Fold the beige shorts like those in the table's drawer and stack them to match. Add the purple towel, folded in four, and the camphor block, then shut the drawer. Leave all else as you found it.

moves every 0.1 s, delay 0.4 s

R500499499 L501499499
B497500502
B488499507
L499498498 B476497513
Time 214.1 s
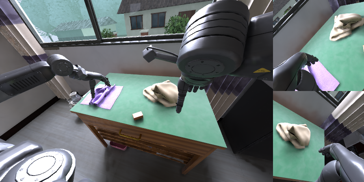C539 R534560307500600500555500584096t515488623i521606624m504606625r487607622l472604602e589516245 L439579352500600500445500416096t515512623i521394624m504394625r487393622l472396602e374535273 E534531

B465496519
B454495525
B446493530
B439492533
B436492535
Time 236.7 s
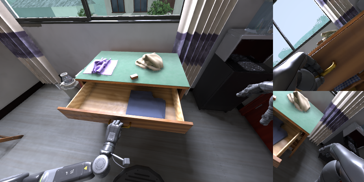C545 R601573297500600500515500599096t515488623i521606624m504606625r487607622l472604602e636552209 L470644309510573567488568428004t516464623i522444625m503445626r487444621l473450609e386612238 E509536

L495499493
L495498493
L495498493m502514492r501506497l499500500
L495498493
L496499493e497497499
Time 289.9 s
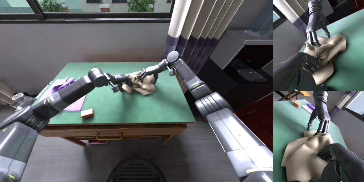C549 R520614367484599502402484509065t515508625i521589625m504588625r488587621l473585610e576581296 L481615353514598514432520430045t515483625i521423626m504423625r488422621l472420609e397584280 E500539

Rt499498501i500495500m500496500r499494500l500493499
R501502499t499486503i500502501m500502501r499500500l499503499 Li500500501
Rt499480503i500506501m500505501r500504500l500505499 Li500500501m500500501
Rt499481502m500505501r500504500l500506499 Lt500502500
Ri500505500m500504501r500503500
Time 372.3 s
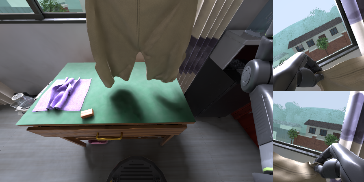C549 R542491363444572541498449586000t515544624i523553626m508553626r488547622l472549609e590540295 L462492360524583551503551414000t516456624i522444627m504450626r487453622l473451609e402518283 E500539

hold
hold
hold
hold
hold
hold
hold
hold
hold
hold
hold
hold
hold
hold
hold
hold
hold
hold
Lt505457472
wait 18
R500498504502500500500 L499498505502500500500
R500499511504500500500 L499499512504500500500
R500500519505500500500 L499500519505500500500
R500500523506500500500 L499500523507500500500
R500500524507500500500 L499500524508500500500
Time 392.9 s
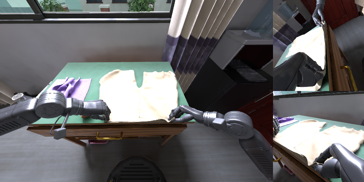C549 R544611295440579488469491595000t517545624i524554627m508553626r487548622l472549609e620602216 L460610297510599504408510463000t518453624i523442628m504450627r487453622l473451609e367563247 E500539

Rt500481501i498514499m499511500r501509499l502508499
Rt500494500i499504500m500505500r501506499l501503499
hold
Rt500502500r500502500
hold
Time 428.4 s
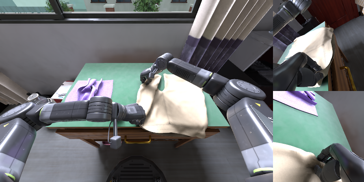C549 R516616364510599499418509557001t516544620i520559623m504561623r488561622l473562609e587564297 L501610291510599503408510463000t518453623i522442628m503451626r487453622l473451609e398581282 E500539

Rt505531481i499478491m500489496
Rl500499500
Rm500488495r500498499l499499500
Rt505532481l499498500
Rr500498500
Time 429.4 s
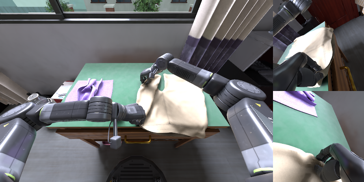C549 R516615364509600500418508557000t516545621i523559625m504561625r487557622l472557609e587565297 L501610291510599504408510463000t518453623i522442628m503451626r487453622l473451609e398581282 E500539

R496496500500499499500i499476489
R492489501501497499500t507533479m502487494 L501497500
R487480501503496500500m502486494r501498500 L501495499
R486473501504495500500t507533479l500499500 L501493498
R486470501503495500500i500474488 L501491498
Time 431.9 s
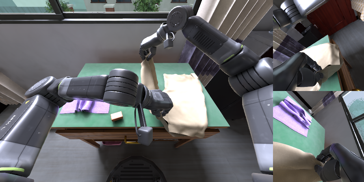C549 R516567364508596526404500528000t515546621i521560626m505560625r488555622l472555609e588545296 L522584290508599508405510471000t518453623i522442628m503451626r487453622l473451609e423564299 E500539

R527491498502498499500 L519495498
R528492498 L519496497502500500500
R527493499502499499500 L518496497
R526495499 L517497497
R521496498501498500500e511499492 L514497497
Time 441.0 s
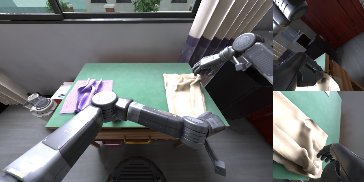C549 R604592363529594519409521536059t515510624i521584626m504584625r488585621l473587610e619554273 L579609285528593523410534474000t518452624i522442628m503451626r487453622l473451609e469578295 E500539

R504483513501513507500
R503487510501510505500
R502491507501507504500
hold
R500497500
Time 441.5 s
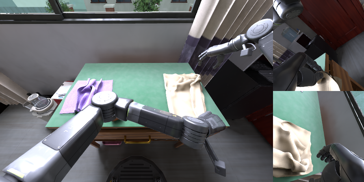C549 R606579369518597515421505561060t515509624i521584626m504584625r488585621l473587610e617550275 L579609285528593523410534474000t518452624i522442628m503451626r487453622l473451609e469578295 E500539

hold
hold
hold
R498501500500505500500t500506500i500495500m500495500r500495500l500496500
R497504501500510500500l500491500
R496507502500514500500i500495500m500495500r500495500l500497500
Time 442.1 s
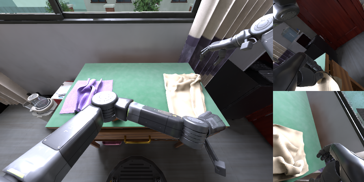C549 R607576372513598514428500569060t515509624i521584626m504584625r488585621l473587610e615549277 L579609285528593523410534474000t518452624i522442628m503451626r487453622l473451609e469578295 E500539

R495508502500517500500t500504500i500495500m500495500r500495500l500497499
R494509503500519501500t500501500i500499500m501500500l500498499e504502495
R495509503501519501500t500511499i500494499m500497500e504500496
R495509503501519501500t500501500i500498500
R495509503500520500500t500507499i500495499
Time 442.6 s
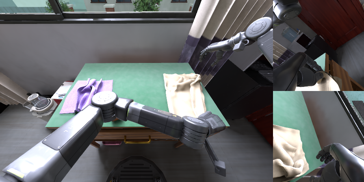C549 R606578373515598512438500579049t515515624i521579626m504579625r488580621l473581610e616550276 L579609285528593523410534474000t518452624i522442628m503451626r487453622l473451609e469578295 E500539

R494509503500520500500t500497500i500501500
R494509503500519501500
R495509503500519501500
R496509503500519501500
R496509503500520500500
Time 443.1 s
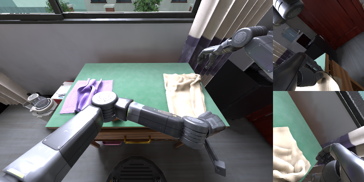C549 R604584375517598506468500595038t515521624i521573625m504576625r488576621l473578609e618551274 L579609285528593523410534474000t518452624i522442628m503451626r487453622l473451609e469578295 E500539

R495509503500520500500
R494509503500519500500
R495510503500519501500e490499511
R496509503500519501500
R496508503500519501500
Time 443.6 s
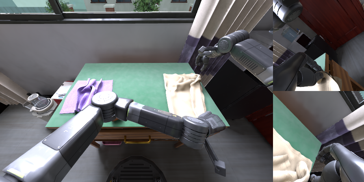C549 R603589377517599501501499600042t515519624i521575625m504576625r488576621l473578609e616552277 L579609285528593523410534474000t518452624i522442628m503451627r487453622l473451609e469578295 E500539

R495507502500517500500
R496507502500515500500
R497504501500511500500
R498503501500508500500
hold
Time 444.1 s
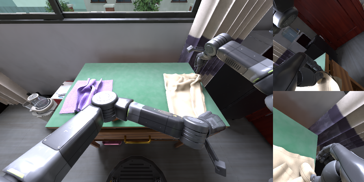C549 R601594378515599495534500594042t515519624i521575625m504576625r488576621l473578609e611552282 L579608285528593523410534474000t518452624i522442628m503451626r487453622l473451609e469578294 E500539

hold
R499498499500500500500
hold
hold
hold
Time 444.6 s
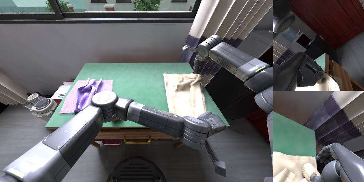C549 R600597379514599493547500588042t515519624i521575625m504576625r488576621l473578609e606552285 L579608284528593523410534474000t518452624i522442628m503451627r487453622l473451609e469578294 E500539

hold
R499502499
R499507499
R499512498
R499513499
R500514499
R499514499
R499515498
R499514499
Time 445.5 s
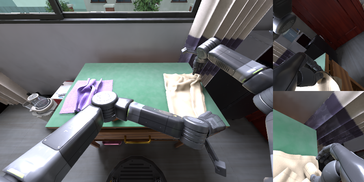C549 R600600379513599493547500588042t515519624i521575625m504576625r488576621l473578609e606554285 L579608284528593523410534474000t518452624i522442628m503451627r487453622l473451609e469578294 E500539

R499513499
R499510499
R499507499
R499505498
hold
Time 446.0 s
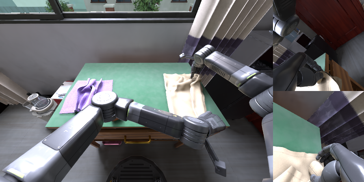C549 R600608379513599492547500588042t515519624i521575625m504576625r488576621l473578609e606557285 L579608284528593523410534474000t518452624i522442628m503451627r487453622l473451609e469578294 E500539

hold
hold
hold
hold
R500499499t500502500i500498500m500497500r500497500l500497500
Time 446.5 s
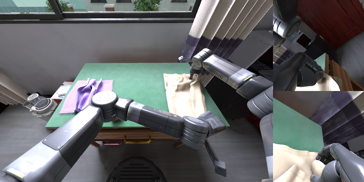C549 R600612379514599493547500588042t515519624i521575625m504576625r488576621l473578609e606559285 L579608284528593523410534474000t518452624i522442628m503451627r487453622l473451609e469578294 E500539

Rt500507500i500497500m500498500r500494500l500495500
R501499499500500501500t502524495i499488498m500494499
Rt504539486i499480495m500489497r500495500l500496500
R500499498t505540482i499477493m501486496r500495500l500495500
Rt503526486i500483494m501488496r500494500l500493500
R500498498t502517491i500484495m500491498r500493500l500493500
Rt503517491i499482494m500492499r500494500l500494500
R501498498t503517490i499481493m500492498r500495500l500495500
Rt503519489i499480492m500491498r500495500l500495500
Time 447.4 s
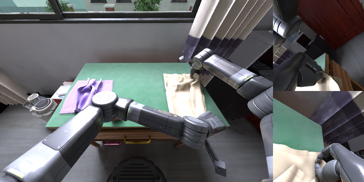C549 R600612379512599492547501588000t517549616i520561622m504564623r488569622l473571609e607560285 L579608284528593523410534474000t518452624i522442628m503451627r487453622l473451609e469578294 E500539

R500499498t503520488i499479492m500491497r500496500l500496500
R500499499t503521488m501491497r500497500l500497500
Rt503521487i499477491m501491497r500497500l500497500
Rt504522486m501490496r500497500l500497500
Ri502476490
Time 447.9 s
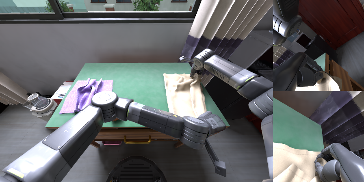C549 R601612378513599493547501588000t518551617i522560624m504558623r488560622l473562609e607560284 L579608284528593523410534474000t518452624i522442628m503451627r487453622l473451609e469578294 E500539

Rt504523486m501490496r500498500l500498500
Rt504523486
Rt503523486i499475489m501490496r500498500l500498500
hold
Rt503523485m501490495r500498500
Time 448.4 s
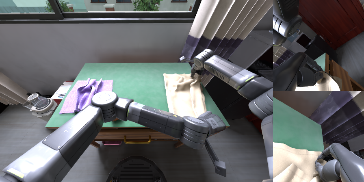C549 R601612378513599492547501588000t517551617i519560625m503557624r488555622l473557609e607560284 L579608284528593523410534474000t518452624i522442628m503451627r487453622l473451609e469578294 E500539

Ri498474488l500499500
R499495499501502501500m502490495 L499498499
R499489499502504502500e501494500 L498496499
R498481500503507503500e500491500 L497493499500499501500
R497476500504509505500 L496490500500499502500
R495473501505510506500 L495489500499500502500
R494474501505510506500i498473488 L494489500499500502500
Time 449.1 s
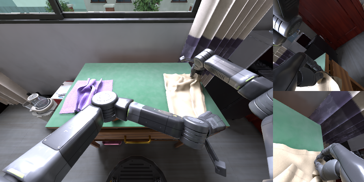C549 R601612378512599493548501587000t518553618i521560626m504555624r488552622l473554609e607560284 L579608284528593523410534474000t518452624i522442628m503451627r487453622l473451609e469578294 E500539

R493474501505511506500 L494489500499500503500
R492474501505512505500t502524485 L494488500
R491474500506512505500l500499500 L493488500499500502500
R489476500506512504500r500499500 L492488500499500502500
R488476500506512504500t502524484i498472487m500488494 L491488500499500502500e497487504
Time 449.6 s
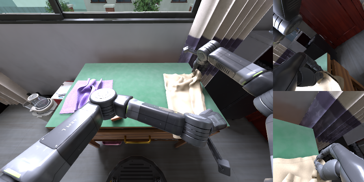C549 R599601380502600499562499579000t519553618i522561626m505555624r488552622l473554609e608556284 L577604285525594522409531473000t518452624i522442628m503451627r487453622l473451609e468575296 E500539

R486476500506512504500 L491487500499501502500e496482505
R485477500506512504500 L491487501499501502500e495480506
R483477500506511504500r500499500l499499500 L490487500499500503500e495480505
R482478500505511504500t503525483i498471487 L489487500498500503500e494477505
R481478500505512504500 L489486500e492472505
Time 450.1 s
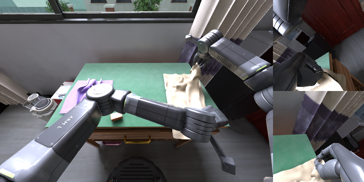C549 R594589381495599510577498564000t519553618i521561626m504555625r488551622l473553609e606552286 L573599285522595521408527473000t518452624i522442628m503451627r487453622l473451609e467570297 E500539

R481481500505511504500 L489488501499500502500e492472505
R482483500505510503500e490492507 L490489501499500502500e493476503
R485487499504508503500 L492491500e494481502
R488489499503506502500 L493492499499500501500e495484501
R492493499502504501500m501490495 L495495499e498488500
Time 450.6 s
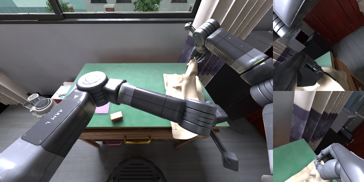C549 R586579382491597521588499547000t519553618i522560626m504553624r487551622l472553609e602549289 L569593286518597518407523473000t518452623i522442628m503451627r487453622l473451609e464559300 E500539

R496496499
L499498500
Rr500499500
Rl500499500
hold
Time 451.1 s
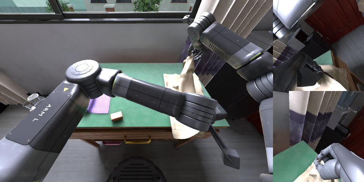C549 R580574382490596528593499536000t519553618i522560626m504553624r487551622l472552609e598546291 L566590286516597517406520472000t518452623i522442628m503451627r487453622l473451609e461549301 E500539

hold
R494493500501500501500 L495496499
R488488501502500501500 L491492499500500501500
R481482502503500501500 L487489499499501502500e490484501
R478480503503499501500 L484488498e488475500
R476480503504499502500m501490495 L483488499499501502500e486476500
R476482503504500502500 L482488499499500502500
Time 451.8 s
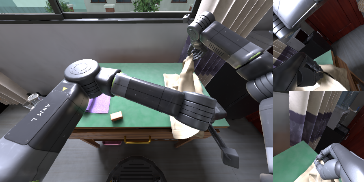C549 R579573382489595528593500536000t519554618i522560626m504553624r487550622l472552609e598546291 L565589287516597517406520472000t518452623i522442628m503451627r487453622l473451609e460549301 E500539

R475484504504500502500 L483489500498500502500
R475484504504500501500i497471487 L482491499498500502500e484487500
R474486504504500501500 L481492499499501502500e483480498
R473487504504500502500 L481493499500501502500e484481497
R473488504504500502500t502525483 L481493499499500503500e485488498
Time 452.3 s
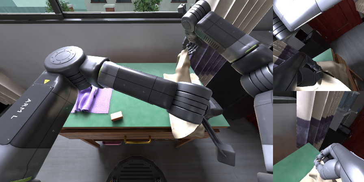C549 R568564384486593534593500537000t519554618i522560626m503552624r487550622l472552609e593543294 L557584286513598515405517473000t518452623i522442628m503451627r487453622l473451609e454540301 E500539

R473490504505500502500 L481494499e484493499
R475492504504500501500 L483496499499500502500
R478493504504500501500 L485496499500500502500
R483494502503500501500i498470486r500499500 L488497499500500502500
R487496500502500501500 L491498499
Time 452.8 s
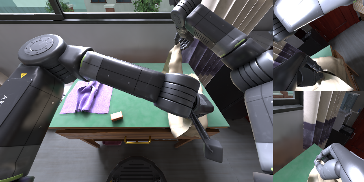C549 R555558387484590540593500537000t519554618i522560627m503551624r487550622l472552609e585540297 L548581286509599513405512473000t518452623i522441628m503451627r487453622l473451609e447533301 E500539

hold
R497498500t503525483i498470486
L499499499
hold
Rl500499500
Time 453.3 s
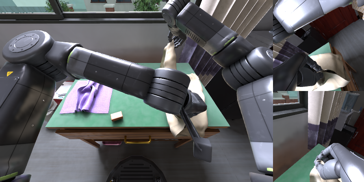C549 R547556389482588544593500537000t518554618i521561627m503551624r487549622l472552609e579539299 L542580286507599513404510473000t518452623i522441628m503451627r487453622l473451609e441531300 E500539

hold
Rm501491495
hold
hold
hold
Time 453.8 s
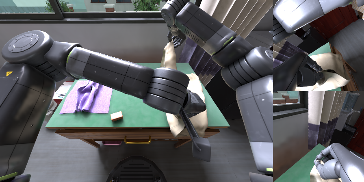C549 R546556389482588544593500537000t519554618i522561627m503551624r487549622l472551609e578539299 L542580286507599512404510473000t518452623i522441628m503451627r487453622l473451609e441531300 E500539

hold
Rt502525483
Ri497469486
hold
Rt502525483
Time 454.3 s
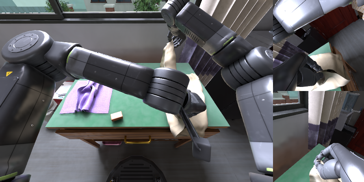C549 R546556389482588544593500537000t519554618i522561627m503548623r487549622l472551609e578539299 L542580286507599512404510473000t518452623i522441628m503451627r487453622l473451609e441531300 E500539

hold
hold
Rr500499500
hold
hold
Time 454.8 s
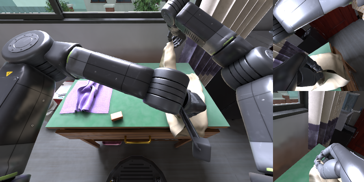C549 R546556389482588544593500537000t518555618i521562627m503548623r487549622l472551609e578539299 L542580286507599512404510473000t518452623i522441628m503451627r487453622l473451609e441531300 E500539

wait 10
R504501498500500499500 L504499498
R511505498500500498500 L509500498500500499500
R518509498500500497500 L514502498501500499500
R522511498500500497500 L517503498501500499500
R522511498500500497500e516505495 L518504497501500498500
R522511498500500497500e516504494 L518504497501500498500
